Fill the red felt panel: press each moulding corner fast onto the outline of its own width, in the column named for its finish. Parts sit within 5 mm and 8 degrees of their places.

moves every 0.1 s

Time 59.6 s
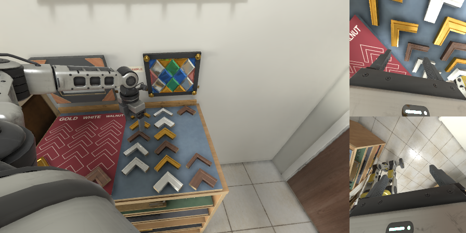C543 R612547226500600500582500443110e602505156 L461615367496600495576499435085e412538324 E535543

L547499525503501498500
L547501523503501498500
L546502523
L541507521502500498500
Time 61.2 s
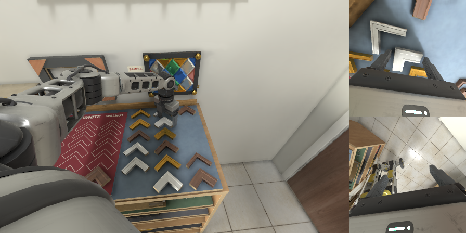C543 R612547226500600500582500443110e602505156 L492628383500600499575500434085e443550336 E535543

L500506500
L500501500500500500500
hold
L500500500500500500476
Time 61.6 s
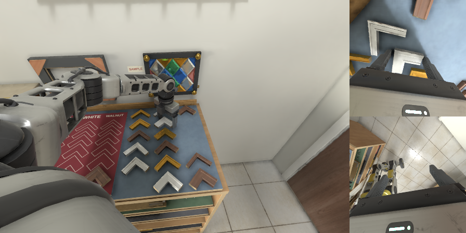C543 R612547226500600500582500443110e602505156 L492629383500600500575500434085e443551336 E535543

hold
L500500500
hold
L500498500
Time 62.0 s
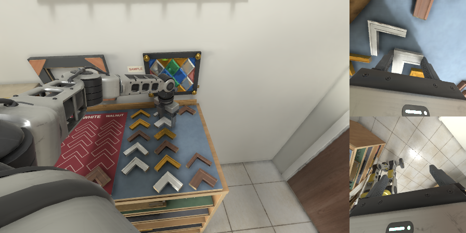C543 R612547226500600500582500443110e602505156 L492629383500600500575500434071e443551336 E535543

L499490499
L496479498
L489471493e479483499
L480469487e469480495
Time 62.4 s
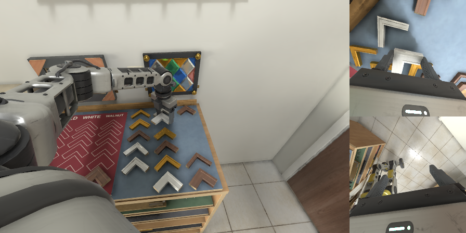C543 R612547226500600500582500443110e602505156 L489620381500600501575500434071e437547336 E535543

L468478479
L459488473
L455496470499499500500
L454499470
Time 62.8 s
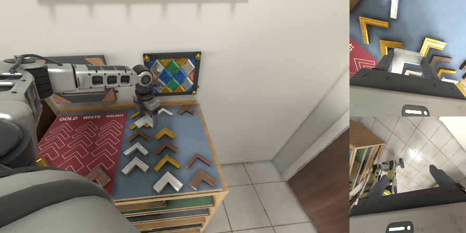C543 R612547226500600500582500443110e602505156 L471615369500600500576500435071e418541328 E535543

L454500470
L454500469
L454501469
L454501470500499500500
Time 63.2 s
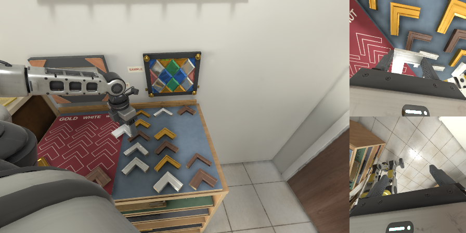C543 R612547226500600500582500443110e602505156 L451615356500600500576500435071e401533315 E535543

L455500470
L455500470
L454500470e481479463
L454500470499499500500e483481461
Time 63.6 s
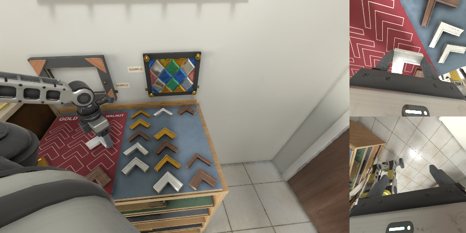C543 R612547226500600500582500443110e602505156 L433615344500600500576500436071e391523299 E535543

L455500470
L455501470
L460504474
L467507478
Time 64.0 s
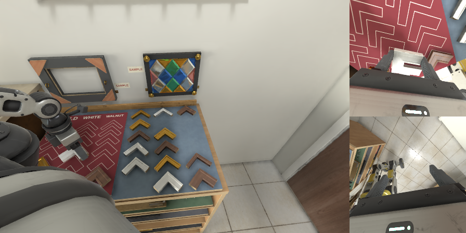C543 R612548226500600500582500443110e602505156 L413616330501600500577499436071e387514284 E535543

L476511485
L485512491
L493510496
L498506498
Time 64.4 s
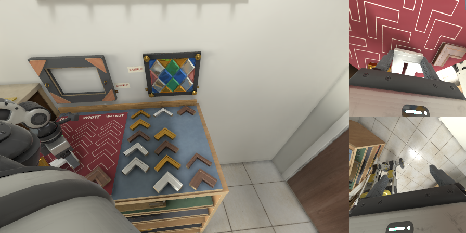C543 R612547226500600500582500443110e602505156 L407621326501600500577499436071e387513281 E535543

hold
hold
hold
L500507500
L501513500
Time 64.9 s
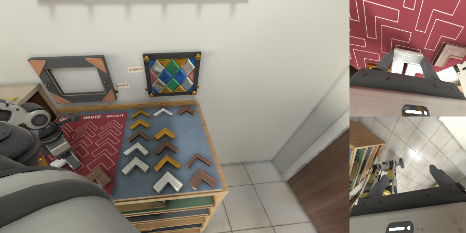C543 R612547226500600500582500443110e602505156 L407622326500600500577499436071e387513283 E535543

L501513500500500501500e500508507
L500510500501500501511
hold
hold
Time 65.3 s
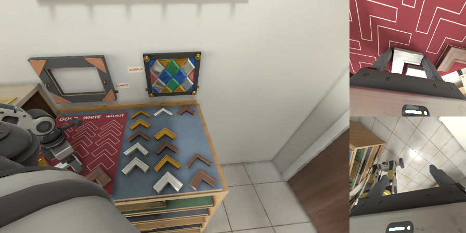C543 R612547226500600500582500443110e602505156 L407627326500600500577501436082e387516285 E535543

L500500500
L500499500
L500492500
L500486500
L500488500499499500500
